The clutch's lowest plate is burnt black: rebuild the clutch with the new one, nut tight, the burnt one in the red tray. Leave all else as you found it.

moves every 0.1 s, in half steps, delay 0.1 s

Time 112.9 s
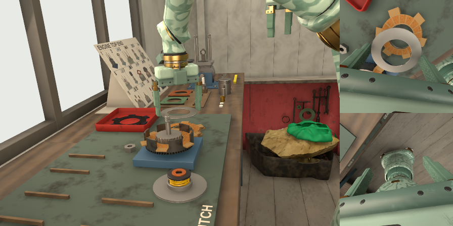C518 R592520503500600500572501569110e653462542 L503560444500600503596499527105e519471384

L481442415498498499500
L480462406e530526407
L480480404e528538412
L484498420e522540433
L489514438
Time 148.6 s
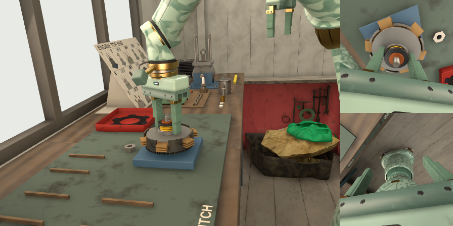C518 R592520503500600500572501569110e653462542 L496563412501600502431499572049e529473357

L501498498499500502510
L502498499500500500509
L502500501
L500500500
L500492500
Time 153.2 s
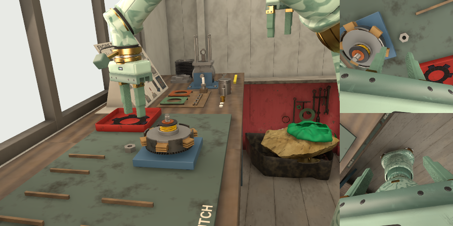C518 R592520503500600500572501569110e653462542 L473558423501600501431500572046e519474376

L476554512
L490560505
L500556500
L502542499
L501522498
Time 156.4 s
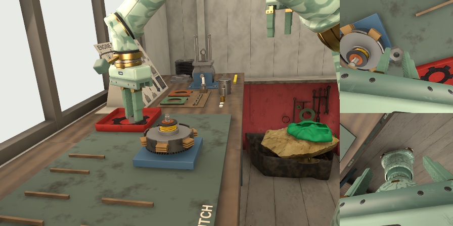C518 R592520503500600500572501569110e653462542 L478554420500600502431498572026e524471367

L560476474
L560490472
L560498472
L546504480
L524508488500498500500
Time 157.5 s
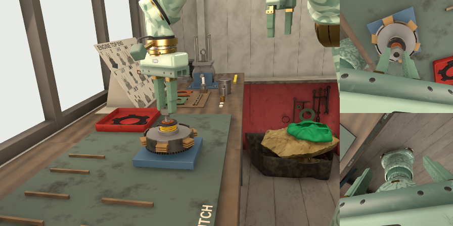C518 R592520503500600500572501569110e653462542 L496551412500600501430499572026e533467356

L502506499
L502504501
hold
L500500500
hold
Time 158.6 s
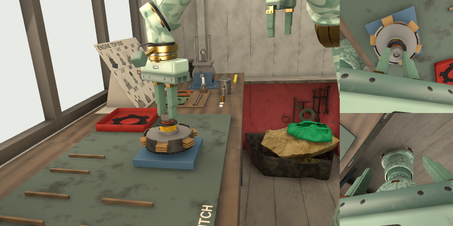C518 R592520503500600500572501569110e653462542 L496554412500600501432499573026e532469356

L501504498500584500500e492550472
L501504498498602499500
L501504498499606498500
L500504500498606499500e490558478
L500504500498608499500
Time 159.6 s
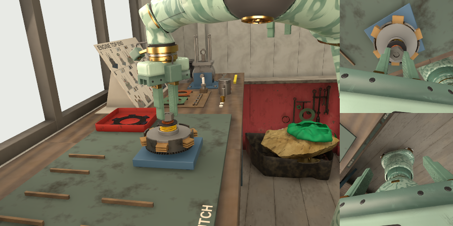C518 R592520503499600500572501569110e653462542 L496554412500600502591499542026e528494347

L500504500500608500500
L500504500498606499500
L500504500498606499500
L500504500500606500500
L502504501498606499500
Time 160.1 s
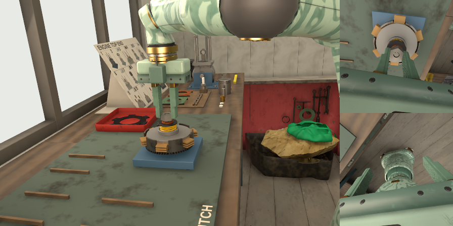C518 R592520503499600500572501569110e653462542 L496554412500600502584501446026e528498346

L502504499498606499500
L502504499499606498500
L502504499499606498500
L502504499498606499500
L502504499498608499500
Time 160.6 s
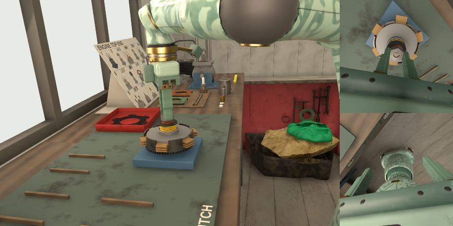C518 R592520503500600500572501569110e653462542 L496554412500600502501502400026e528500346

L502504499498608499500
L503504497498608499500
L503504497496606499500
L503504497496608499500
L501504496498606499500
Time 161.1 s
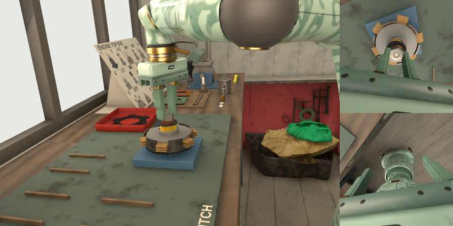C518 R592520503500600500572501569110e653462542 L496554413500600502417501445026e528501346

L501504496498606499500
L501504496498602499500
L501504496498576501500e498514499
L501504496498538501500
L501504496498512499500
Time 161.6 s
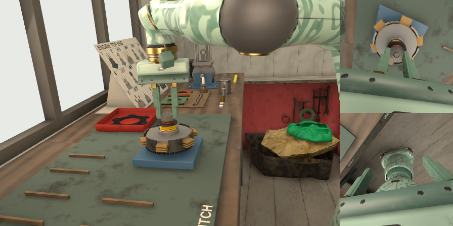C518 R592520503500600500572501569110e653463542 L496554413500600502401500515026e528503346

hold
hold
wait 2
Re498500499 L501504496498500499512e500512500
hold
hold
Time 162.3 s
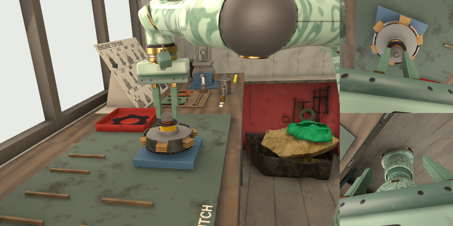C518 R592520503500600500572501569110e653463542 L496555413500600502401500516038e528505346

hold
L500498500499480502500
L500500500499438502500
L501500498500406500500
L501500498500396500500
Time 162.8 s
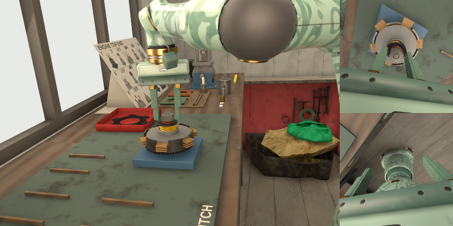C518 R592520503500600500572501569110e653462542 L496555412500600501401500485038e528505346

L500498500501394502500
L500498500501394502500
L501498498500394500500
L502500499500394500500
L502500501500394500500
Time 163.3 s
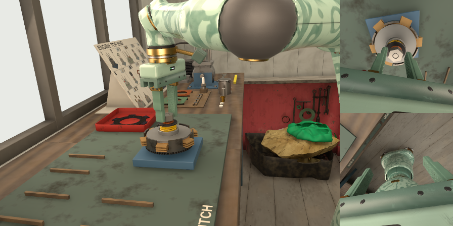C518 R592520503500600500572501569110e653462542 L496555412500600501459501409038e528504346

L500498500501394502500
L501500498501394502500
L501500498500394500500
L500500500500394500500
L500500500500392500500
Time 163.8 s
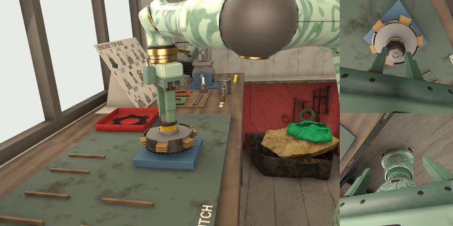C518 R592520503500600500572501569110e653462542 L496555412500600501555501417038e528504346

L502498499501394502500
L502498499501394502500
L500498500500394500500
L500500500500394500500
L500500500501396502500e499504498
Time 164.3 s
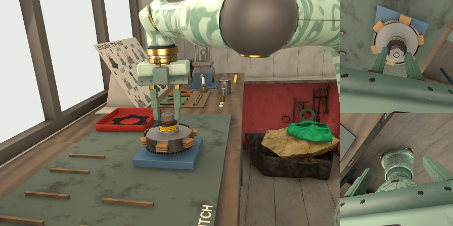C518 R592520503500600500572501569110e653462542 L496555412500600501600500503038e528503346

L501498498501394502500
L501498498502394501500
L501500498500394500500
L500500500500394500500
L502500501501394502500
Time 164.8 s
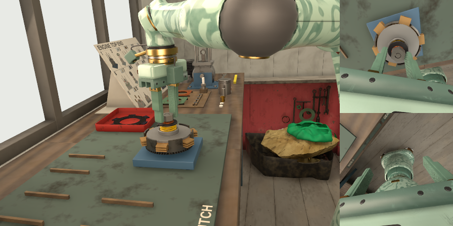C518 R592520503500600500572501569110e653463542 L496555412500600500552500586038e528504346

L502498499501394502500
L501498498501392502500
L500500500500414500500
L500500500500456500500
hold
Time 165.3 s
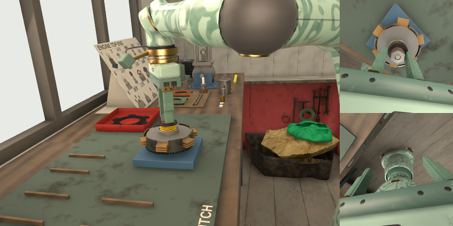C518 R592520503500600500572501569110e653463542 L496555412500600500467500594038e528503346

hold
L503496503502500501496
L503494505502500499462
hold
L502498501502500501500
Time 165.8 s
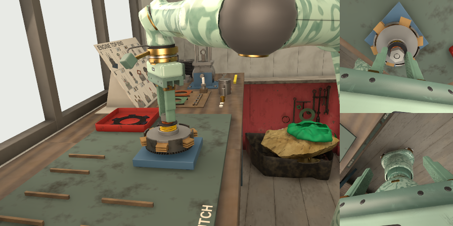C518 R592520503500600500572501569110e653463542 L496555412500600501465499594038e528503346

L502500501
hold
hold
L501500498500508500500
L501500498500544500500
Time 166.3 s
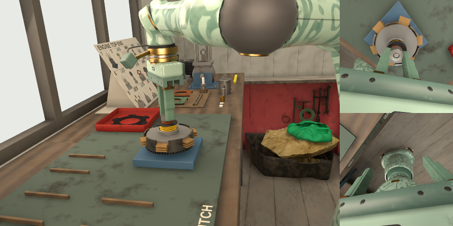C518 R592520503500600500572501569110e653463542 L496555413500600502466498594026e528503346

L501500498498582499500
L500500500498600499500
L500500500498604499500
L501500498498606499500
L501500498498606499500
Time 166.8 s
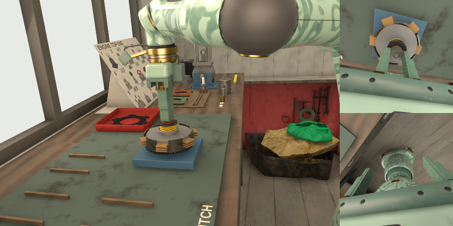C518 R592520503500600500572501569110e653463542 L496555412500600502544498590026e528503346

L501500498498606501500
L501500498498604501500
L500500500498604501500
L500500500498604501500
L500500500498606501500
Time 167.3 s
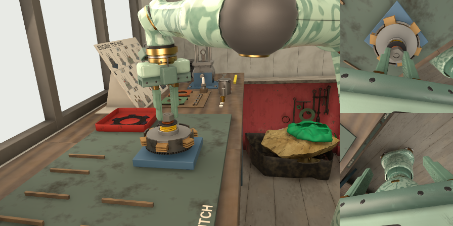C518 R592520503500600500572501569110e653463542 L496555412501600502599499513026e528503346

L500500500499604502500
L501500498499604502500
L502500499499604502500
L502500501499606502500
L502500501499606502500
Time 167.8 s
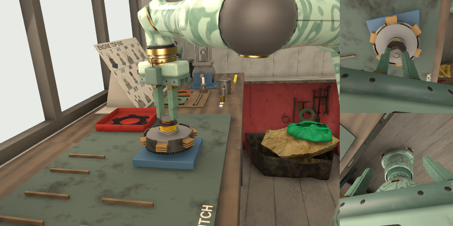C518 R592520503500600500572501569110e653463542 L496555412501600502573501431026e528503346

L502500501499602502500
L502500499499604502500
L502500499499604502500
L502500499499606502500
L502500499499604502500
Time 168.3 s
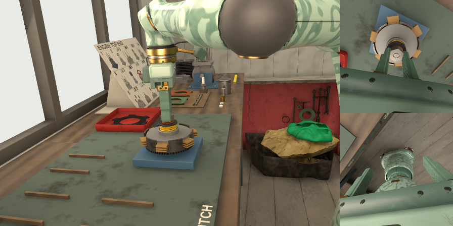C518 R592520503500600500572501569110e653463542 L496555413501600502473502404026e528503346

L502500499499604502500
L502500499499606502500
L502500499498606501500
L501500498498604501500
L501500498500596500500
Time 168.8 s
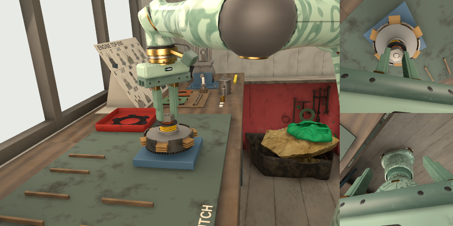C518 R592520503500600500572501569110e653463542 L496555413501600502405501470026e528504346

L501500498500560500500
L501500498499520502500
hold
hold
L501500498499500502512
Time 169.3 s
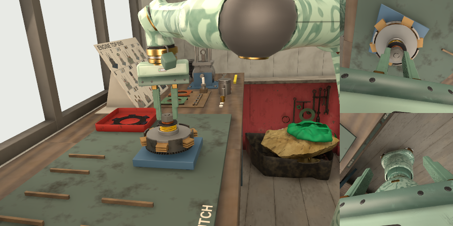C518 R592520503500600500572501569110e653463542 L496555413501600502400500506026e528504346

hold
L502498499500492500500
L502498501500454500500
L500498500500416500500
L500500500500398500500
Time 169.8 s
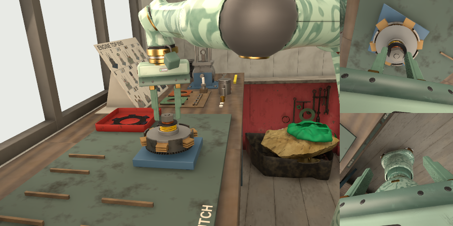C518 R592520503500600500572501569110e653463542 L496555412500600502401501483038e528504346

L500498500500392500500
L502498501502394501500
L500498500501394502500
L501500498500394500500
L502500501500392500500
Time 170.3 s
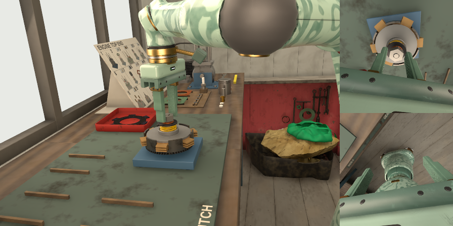C518 R592520503500600500572501569110e653463542 L496555412500600502461502408038e528503346

L502498501500392500500
L500498500500394500500
L501500498500394500500
L500500500502392501500
L500498500502394501500e501502498
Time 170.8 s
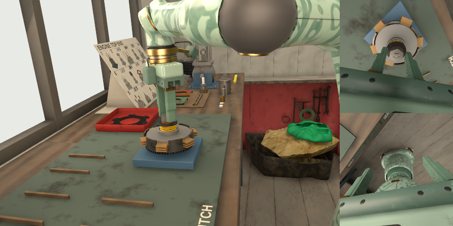C518 R592520503500600500572501569110e653463542 L496555412500600502557501418038e528502346

L502498499500394500500
L502498499500394500500
L502500501500392500500
L500498500500394500500
L500500500500394500500
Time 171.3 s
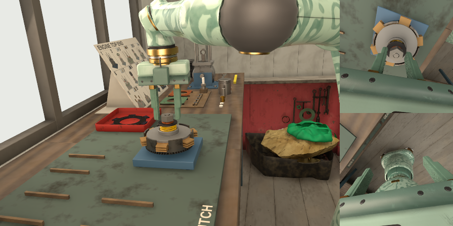C518 R592520503500600500572501569110e653462542 L496555413500600502600500504038e528502346

L501500498500394500500
L500498500502392501500
L502498501502392501500
L502498501500394500500
L501500498500396500500e500500500
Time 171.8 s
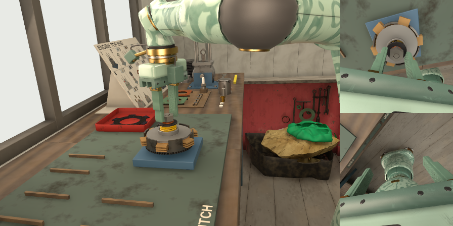C518 R592520503500600500572501569110e653462542 L496555412500600502549498587038e528501346

L501500498502396501500
L500498500502394501500
L502498501500402500500e497502503
L502498501500440500500
L500500500500478500500
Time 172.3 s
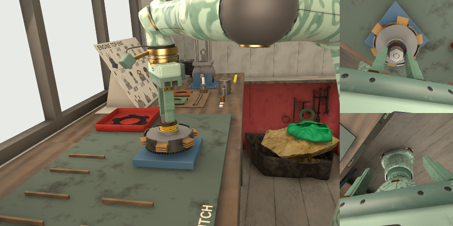C518 R592520503499600500572501569110e653462542 L496555412500600502459499591038e528500346

hold
L500498500500500500462
hold
hold
hold
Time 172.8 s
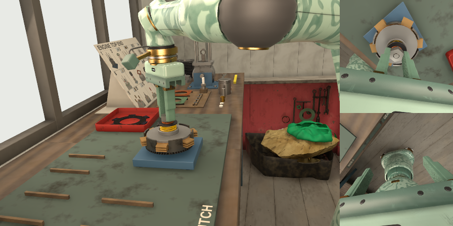C518 R592520503500600500572501569110e653462542 L496555412501600502455499589026e528501346

L502498501502508501500
L502498501500546500500
L502498501500586500500
L502498501500604500500
L502498501500606500500
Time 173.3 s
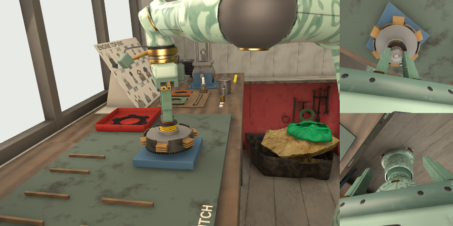C518 R592520503500600500572501569110e653462542 L496555412500600502497498600026e528501346

L502498499500606500500
L502498499500606500500
L502498499500606500500
L502498499498606499500
L502498499498608499500
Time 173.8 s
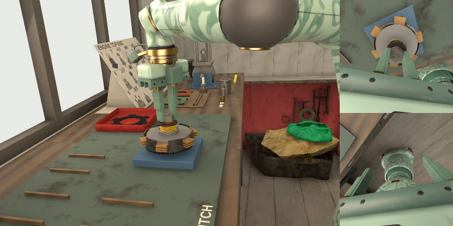C518 R592520503500600500572501569110e653462542 L496555413500600502588499548026e528501346

L501498498498608499500
L501498498498606499500
L501498498498604501500
L501498498498606501500
L501498498498606501500
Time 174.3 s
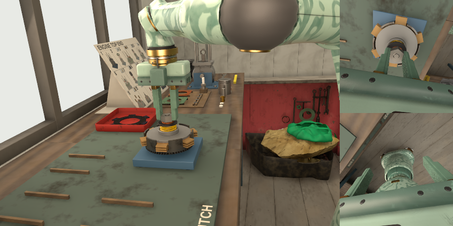C518 R592520503500600500572501569110e653462542 L496555413501600503587501451026e528502346

L501498498498606501500
L501498498498608501500
L501498498498608501500
L501498498499606502500
L501498498499604502500
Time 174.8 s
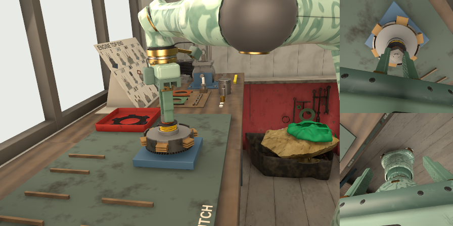C518 R592520503500600500572501569110e653462542 L496556412501600502505502400026e528502346

L501498498499606502500
L500498500499606502500
L500498500499606502500
L500498500499608502500
L501498498499608502500e498508499
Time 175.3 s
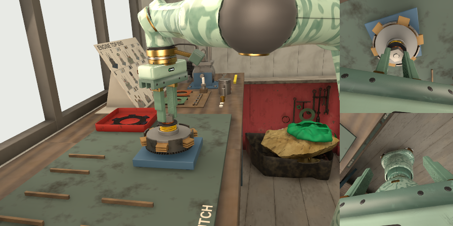C518 R592520503500600500572501569110e653462542 L496556412501600502419502442026e528503346

L501498498499606502500
L500498500499600502500
L500498500499562502500
hold
hold
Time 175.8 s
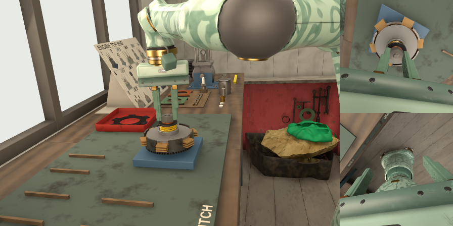C518 R592520503500600500572501569110e653463542 L496556412501600502400501506026e527504346

L501498498499500502500
hold
L501498498499500502512
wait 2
L502500501
L502500501500492500500
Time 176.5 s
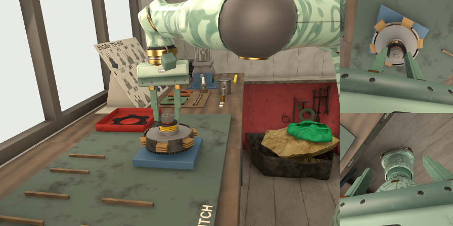C518 R592520503500600500572501569110e653463542 L496555412500600502400500506038e528504346

L502500501500456500500
L500498500502416501500
L500498500502398501500
L501498498500394500500
L502500501500392500500
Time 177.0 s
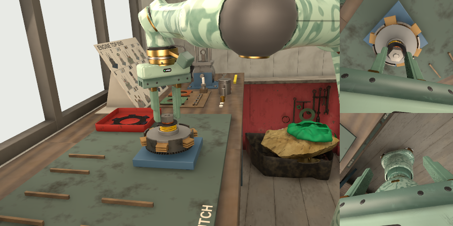C518 R592520503500600500572501569110e653463542 L496556412500600502411501455038e528503346

L502500501500394500500
L502498501500394500500
L501498498500392500500
L500500500502394501500
L500500500501394502500
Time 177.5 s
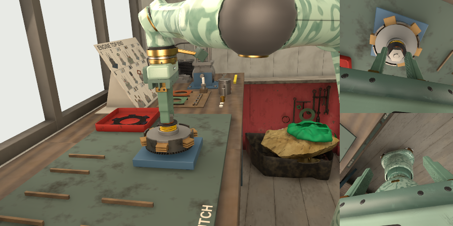C518 R592520503500600500572501569110e653463542 L496556412501600502500502400038e528503346

L502498499500392500500
L502498499500394500500
L500498500500394500500
L500498500500392500500e498508501
L500500500500392500500
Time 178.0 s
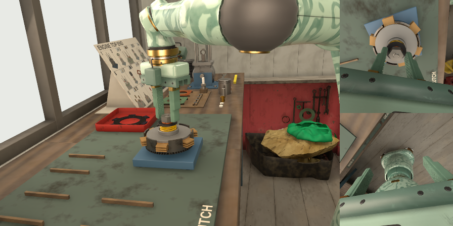C518 R592520503500600500572501569110e653463542 L496556412500600502585501447038e528503346

L500500500502394501500
L502500499502394501500
L502498499500394500500
L500498500500394500500
L500498500502394501500
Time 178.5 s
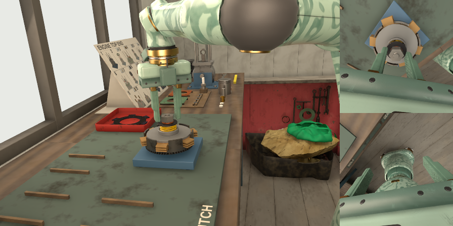C518 R592520503500600500572501569110e653463542 L496556412500600502590499543038e528502346

L501498498502394501500
L502498501500394500500e498504501
L502500501500392500500
L500500500502396501500
L500500500502394501500
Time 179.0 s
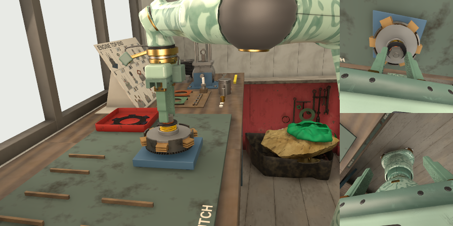C518 R592520503500600500572501569110e653462542 L496556412500600502511498599038e528501346

L500498500500400500500
L502498501500440500500
L502498501500478500500
L501498498
L501500498500500500462
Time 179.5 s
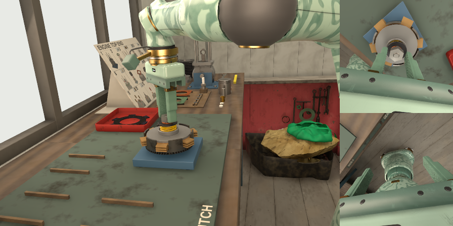C518 R592520503500600500572501569110e653462542 L496556413500600502455499589038e528500346

hold
hold
hold
L500498500500508500500
L500498500500546500500
